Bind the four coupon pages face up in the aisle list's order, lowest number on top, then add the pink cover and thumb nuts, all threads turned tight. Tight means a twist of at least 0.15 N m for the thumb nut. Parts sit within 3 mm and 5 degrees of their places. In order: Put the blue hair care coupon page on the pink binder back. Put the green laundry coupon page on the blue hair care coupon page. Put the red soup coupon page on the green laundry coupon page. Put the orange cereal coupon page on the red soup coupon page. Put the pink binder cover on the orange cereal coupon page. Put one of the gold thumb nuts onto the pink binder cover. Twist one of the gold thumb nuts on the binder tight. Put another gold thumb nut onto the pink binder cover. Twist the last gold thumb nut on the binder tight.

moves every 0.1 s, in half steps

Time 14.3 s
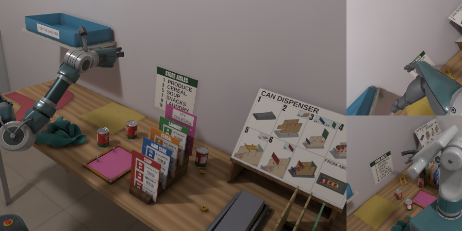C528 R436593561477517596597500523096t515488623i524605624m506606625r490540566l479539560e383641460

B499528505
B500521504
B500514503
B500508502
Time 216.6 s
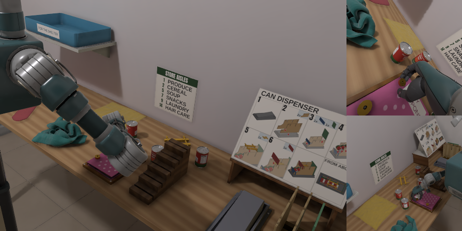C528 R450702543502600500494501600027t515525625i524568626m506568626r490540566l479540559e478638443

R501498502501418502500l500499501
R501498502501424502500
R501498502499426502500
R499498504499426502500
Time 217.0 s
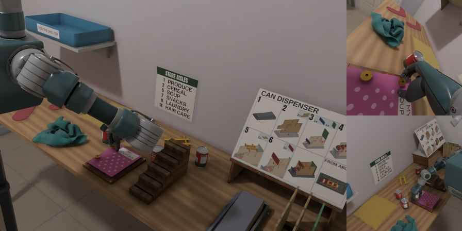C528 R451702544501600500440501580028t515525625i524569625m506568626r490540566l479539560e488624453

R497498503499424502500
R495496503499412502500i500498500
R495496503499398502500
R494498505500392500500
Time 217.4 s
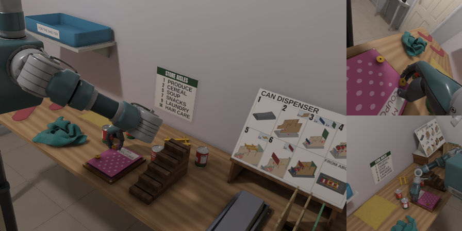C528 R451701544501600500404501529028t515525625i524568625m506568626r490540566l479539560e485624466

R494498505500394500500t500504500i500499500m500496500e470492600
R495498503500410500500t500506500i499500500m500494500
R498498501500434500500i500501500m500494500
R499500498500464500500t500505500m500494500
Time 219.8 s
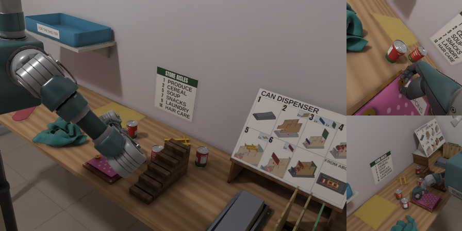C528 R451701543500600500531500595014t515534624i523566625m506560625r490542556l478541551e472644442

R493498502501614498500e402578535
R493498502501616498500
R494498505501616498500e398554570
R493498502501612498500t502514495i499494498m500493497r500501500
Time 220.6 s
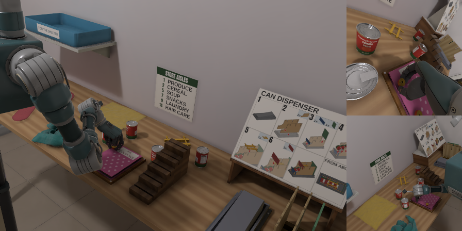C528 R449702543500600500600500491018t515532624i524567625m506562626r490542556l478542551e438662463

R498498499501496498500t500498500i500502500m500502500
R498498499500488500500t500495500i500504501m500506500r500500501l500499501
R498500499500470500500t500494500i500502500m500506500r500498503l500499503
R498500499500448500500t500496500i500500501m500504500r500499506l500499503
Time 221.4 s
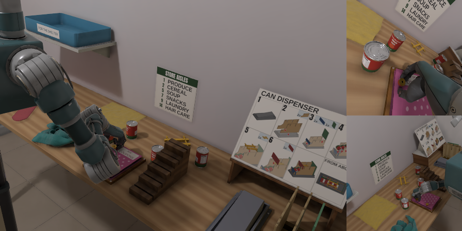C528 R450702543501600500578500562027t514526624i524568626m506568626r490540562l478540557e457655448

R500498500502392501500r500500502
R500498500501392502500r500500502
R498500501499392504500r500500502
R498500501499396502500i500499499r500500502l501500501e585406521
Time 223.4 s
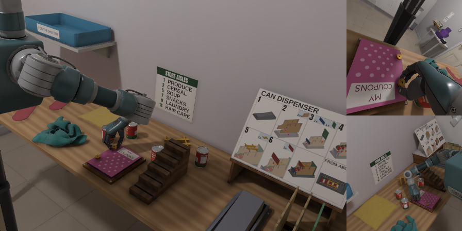C528 R450701545500600501409500459018t515531624i524567626m506563626r490540566l479539560e480621485

Rt500503499i500497499m500496498
R499500498499516498500t501509497i499493498m500491497r500500498l500501498
R499502498501542498500t501512496i499492498m500490497r500500497l501500497
R501500496501570498500t502514495i499492498l501500497e527504437
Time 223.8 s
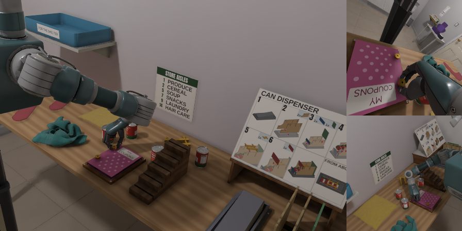C528 R450702545501600500404501472015t515533624i524565625m506561625r490540564l479539558e481621482

R501500496500596500500t502515495i499492498m499492497r500500497l501501497
R500502494500610500500t502517494i499491498m499491496r500500497l501500497e533500403
R500500494500612500500t503518494m499490496l500500498
R499500496501602498500r500500497l500500498
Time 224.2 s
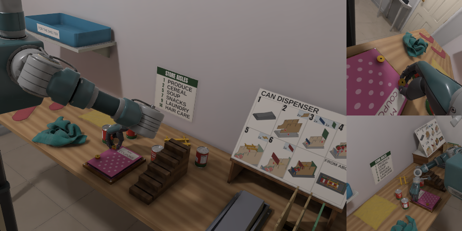C528 R451701544501600500410501544014t514534624i524565625m506561625r490540561l479539555e488621464

R497502495501586498500t503517494i498490497l500500498
R495500496502572501500e503508449
R495500496502564501500r500501498l500501498
R495500496500564500500e481540453
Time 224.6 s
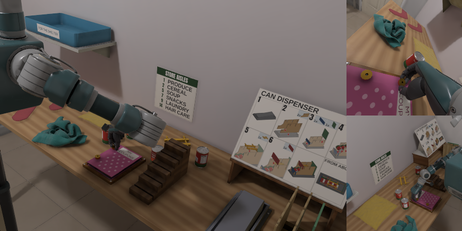C528 R451701544501600500447500585014t515534624i524565625m505560625r491540559l479540553e489622453

R493500496500568500500
R492502498501580498500m500491496r499501499l500501499
R492502498501592498500
R492500498501602498500
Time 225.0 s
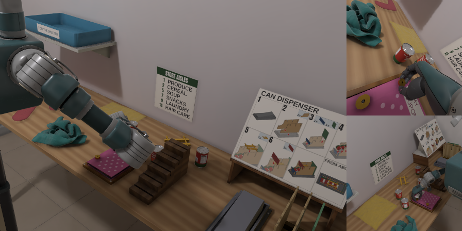C528 R451702543501600500501500600014t515533624i524565625m505560625r490541557l478541551e479636443

R492500500501610498500r500501499
R491500502501616498500e405582524
R493498502501616498500e403572546
R493498502501616498500
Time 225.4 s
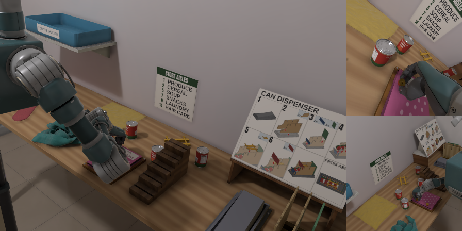C528 R450702543500600500573500568014t515533624i524565625m505560625r490542556l478541551e460653447

R495498503501616498500e401550575
R495498503501604498500t501509498i499495499m500496499e422530579
R495498503499584498500t499500500i500499500m500500501
R496498501499556498500t500499500i500501500m500501500
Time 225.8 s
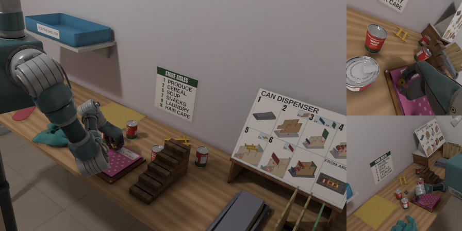C528 R449702543500600501600500501016t515532624i524565625m505561626r490542556l478541551e443661461

Rt500499500i500502500m500501500
R498500499500502500500t501499500i500502500m500502499
R498498499500492500500t500498500i500503500m500502499
R498498499500480500500t500497499m500503499e523494486
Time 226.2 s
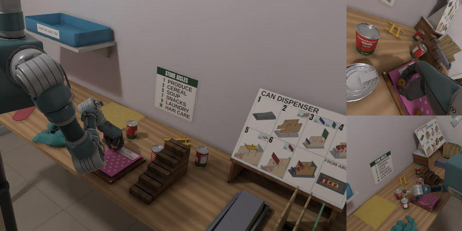C528 R449702543500600500600500493020t515530624i524568625m505563625r490542556l478541551e440661463

R498500499500460500500t500497500i500501500m500503500r500500501l500500501
R501500498500434500500t500497500i500499500m500504500r500500503l500500503
R501500498500412500500r500499504l500499503e580472436
R501500498500398500500m501502500r500498507l501498505
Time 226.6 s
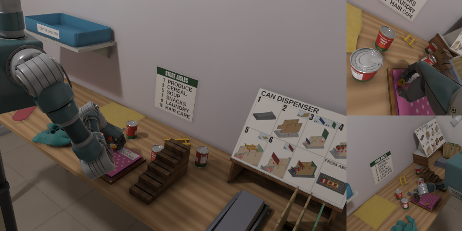C528 R450702543501600500593499537026t515527624i524568625m505567625r490542559l478541553e452658454

R501500498500392500500t500499500r500499505l500499503
R500500500501392502500r500499504l500500503e595430447
R499500502501392502500r500500502l500500502
R500498500499392502500r500500502
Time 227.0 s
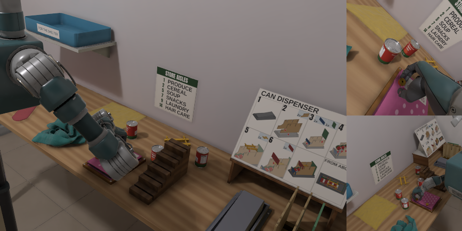C528 R450702543501600500540500592027t514526624i524569626m506568625r490540564l478540557e471645444

R498498499499394502500
R499498502501402502500l501500501e577406529
R501498502501418502500
R501498502499428502500i500498499l500499501
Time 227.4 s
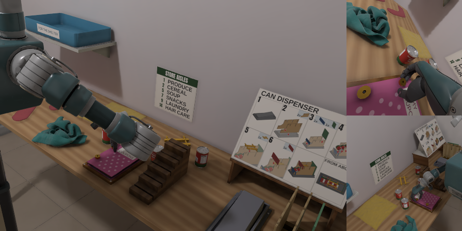C528 R450702543501600500470500596027t514526624i524569626m506568625r490540566l479540559e486627448

R499498502499432502500
R501498502499434502500
R499498502499436502500
R495498503499432502500i499498500e487518530
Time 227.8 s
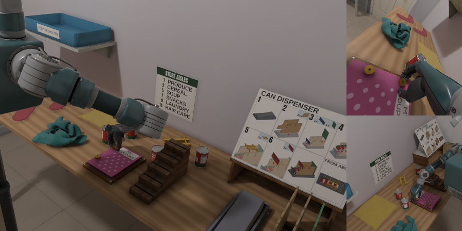C528 R451702544501600500429501571027t514526624i524568625m506568625r490540566l478539559e491617459

R495498503500418500500
R495498503500402500500
R494498505499394502500i500499500
R495498503499394502500t501501500i501500500m500498500
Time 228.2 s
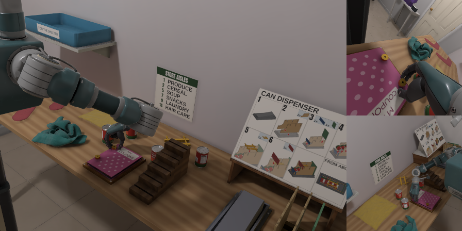C528 R450702544501600500401501511026t514526624i523568625m506568625r490540566l478539559e485621472

R496498501500408500500t501504500i501501500m500496500
R498498499500430500500m500496500
R498500499500460500500i500501500m500496500
Rt500503500m500496500
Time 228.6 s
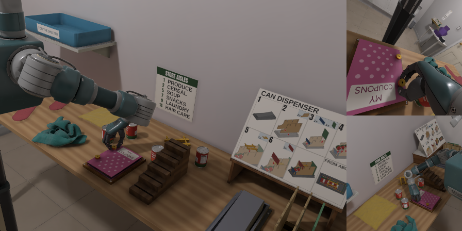C528 R450701545500600501408500461021t515530624i524568625m506564625r490540566l478539559e480621484

Rt500503500m500501500
R499500498499500498500
R498500499t500501500i500499500m500498499
R498500499500502500500t501508498i499495499m500492498r500500498l501501499
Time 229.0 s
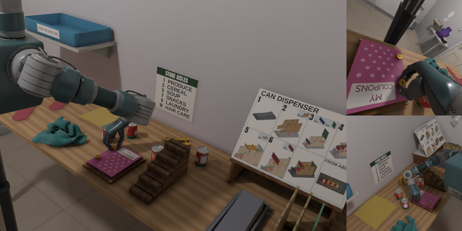C528 R450702545501600500409501460020t515531624i524569625m506564625r490540566l478539559e480621485

R498500499500524500500t502515495i499492498m499489496r500500497l501501497e509498484
R499500498501550498500
R501500496501578498500t501516494i499494498r500500497l501500497
R499500496500600500500t501516494i499493498m500491496r500500497l500500498e533504410
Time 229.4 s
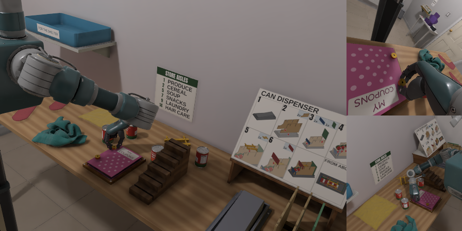C528 R450702545501600500400501492015t516533624i524566625m505562625r490540563l479540556e483622476

R499500496500610500500l500500498
R499500496501608498500r500500497l500500498
R497500495501596498500
R495500496502584501500r500501497l500501498
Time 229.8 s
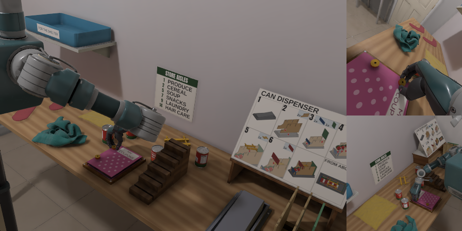C528 R451702544501600500422501563015t515534623i524566625m506562625r490540559l479540554e489620459

R495500496502572501500e498514449
R494500498502564501500
R494500498500564500500m500491497r499501498l500501498
R492500498501570498500
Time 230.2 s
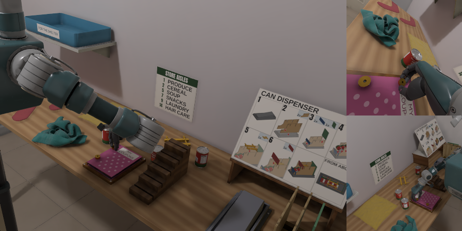C528 R451702544500600500461500592015t515534623i524566625m506562625r490541557l478541552e487625449

R492500500501584498500
R492500500501598498500t502515495r500502499
R494500500501608498500
R494498500501614498500
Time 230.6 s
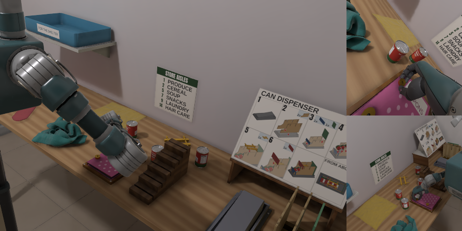C528 R450702543500600500528500596015t515533623i524566625m506562625r490543556l478542551e473643442

R493498502501616498500
R495498503501616498500e399570553
R495498503499616498500
R495498503499614498500t502513496i499494499m500493497e409538581
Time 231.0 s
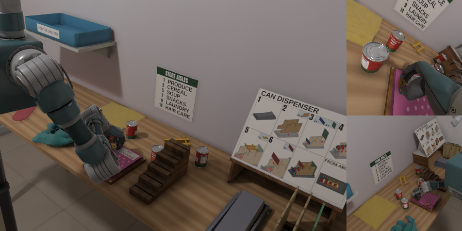C528 R450702543500600501590500543015t515533623i524566625m506561625r490543555l478542551e452658452

R493498502499596498500t501505499i500498500m500497499
R496498501499572498500t500499500i500501500m500501500e447512559
R496498501499542498500t500499500m500501500
R498498499499514498500t500499500i500502500m500502500
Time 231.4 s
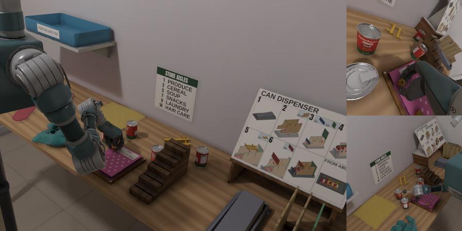C528 R449702543500600500600500491019t515531624i524567625m506563625r490543555l478542551e440661464

R498498499500496500500t500498500i500502500m500502500
R498498499500488500500i500502500
R498500499500472500500i500501500
R498500499500452500500t500498500i500499500m500503500r500498504l500499503
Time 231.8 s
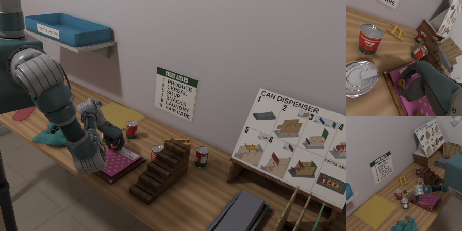C528 R449702543501600500600499501022t515529624i524569625m506565625r490543555l478542551e442661462

R499500498500426500500t500497500e568478445
R501500498500404500500r500498507l501498506
R501500498499394502500r500500504
R501500498499392502500r500500504l500500503e595440439
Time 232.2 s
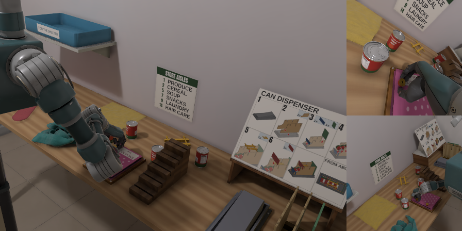C528 R450702543501600500580500560026t515527624i524568625m506568625r490541562l479539556e458655449

R500500500501392502500t500499501r500500502l500500502
R500500500501392502500r500500502l500500502e592418471
R498498501499392502500
R500498500499396502500i499499501r500499501
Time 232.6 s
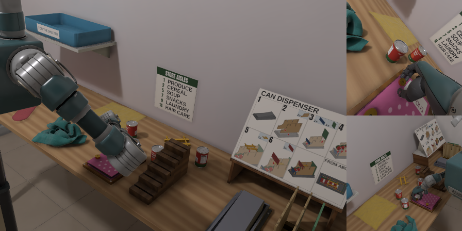C528 R450702543501600499513500599027t515526625i524569625m506568625r490541564l478539559e477638443

R499498502501408502500r500499501
R501498502501424502500
R500500500499432502500
R500500500499434502500i500499499
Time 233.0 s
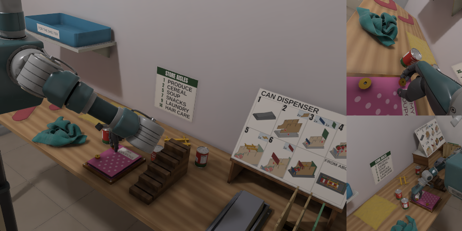C528 R450702544501600500454500589027t515526625i523569626m506568625r490540565l478539559e489622452

R499500502499434502500
R499498502500434500500
R495498503500428500500t500500499i500498499
R495498503499412502500
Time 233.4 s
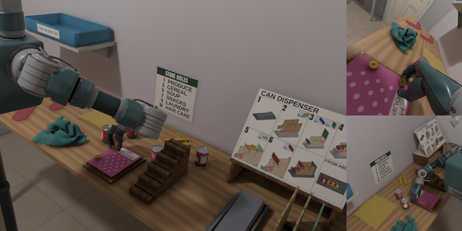C528 R451702544502600500418501557027t515526625i523569625m506568625r490540565l478539559e489619461

R495498503499396502500i501498500e474510580
R495498503499392502500i501498500
R495498503500398500500t500503500i500497500m501496500r500500501l501500501
R495498503500416500500i500501500m501495500e469494576
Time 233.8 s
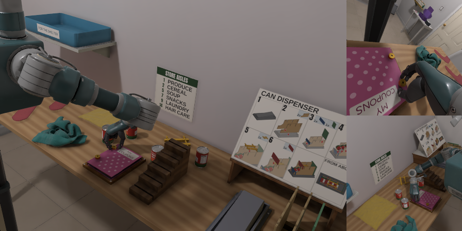C528 R450702544500600500401500485026t515526624i524567625m506567625r490540565l478539559e483620479

R498498501500442500500t500503500m500495500
R498498499500472500500t500503500i500502500m500495500
Rt500503500m500500499
Rt500503500
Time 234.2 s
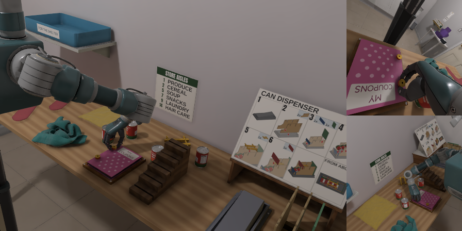C528 R450701545500600501409500460021t515530624i524568625m506563626r490540566l479539560e480619485

R500500500t500501500
R498500499499510498500t501506498i499497499m500493498r500500499l500500499
R498500499499532498500t502516495i499492498m499488497r500500497l500500497
R499502498500562500500t503526490i498487497m499484494
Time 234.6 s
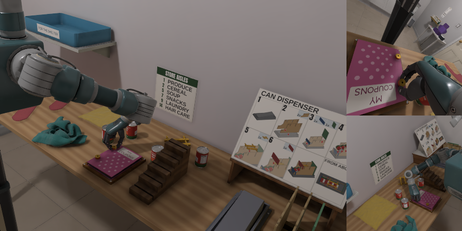C528 R450702545501600500405501469017t515532623i523566624m506562625r490540565l479539559e481620483

R499502496502590501500t503525490i499488497r500500497e532504420
R499500496501606498500t503526490i498488497r500500497l501500498
R499500496501608498500m499487494l501501498
R497502495500602500500i498488496r500500497l501501498e525488424
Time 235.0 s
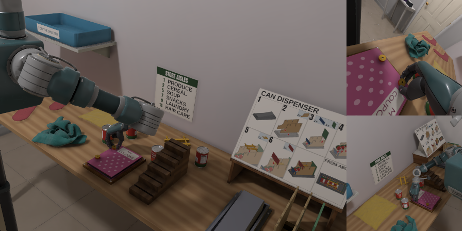C528 R451702545502600500408502538014t515534623i523566625m506561625r490540562l479540556e488620466

R497502495502590501500t503525489r500500497l500500498
R497502497502576501500e510496453
R495502496500564500500i499487496r500501497l500500498e499516456
R494500498500560500500
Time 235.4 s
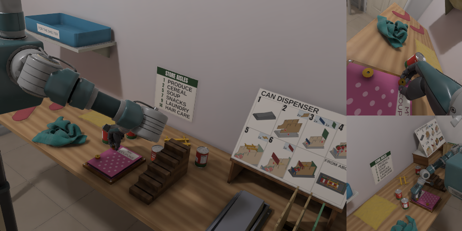C528 R451702544501600500443500582013t515535623i523566625m505560625r490540559l479540553e490619455

R492502498500564500500
R492502498501572498500r499501499l500501498
R492502500501586498500
R492500500501600498500
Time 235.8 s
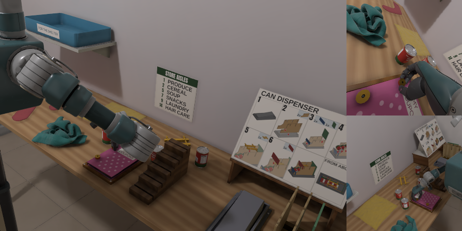C528 R451702543500600500492501600014t515534623i524565625m505560625r490541557l478541551e483632446

R494500500501610498500m501487494r500501499
R493500502501614498500
R493500502501616498500e404580534
R493500502501616496500
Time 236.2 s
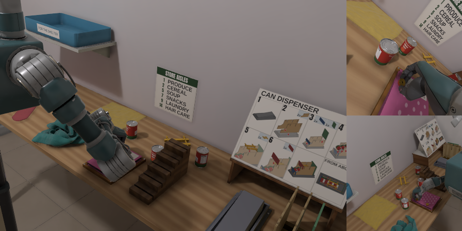C528 R450702543500600500567500574014t515534623i524565625m507560625r490542556l478541551e464651447

R495498503501616496500
R495498503501612498500t502518493i498491497m499491496r500501500e402546575
R495498503501594498500t500505498i499497499m500497499r500501500
R496498501499570498500t500499500i500501500m500501500r500499500
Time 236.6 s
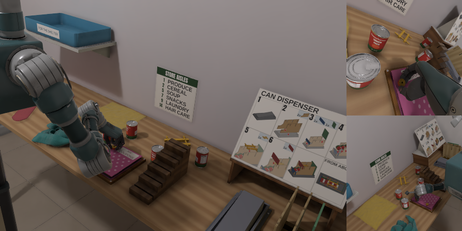C528 R449702543500600501600500506015t514533623i524565624m506561625r490543556l478541551e445660460

R496498499498536499500t500499500i500502500m500501500r500499500
Rt500499500i500502500m500502500
R498498499500496500500t500499500i500503500m500502499
R498500499500486500500t500498499i500503500m500503499
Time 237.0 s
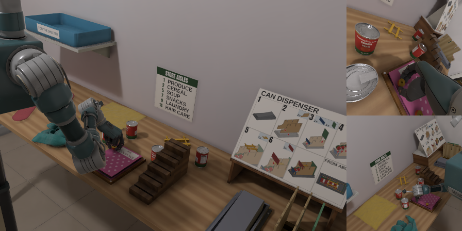C528 R449702543500600500600500492020t514530624i524567625m507563625r490542556l478541551e441661464

R498500499500466500500t500498500m500502500e532492476
R500500500500446500500t500497500i500500501m500503500r500499502l500499501
R500500500500420500500t501497501m500503501r500498503l500498505
R501500498500402500500i500498501r500499506e589460433
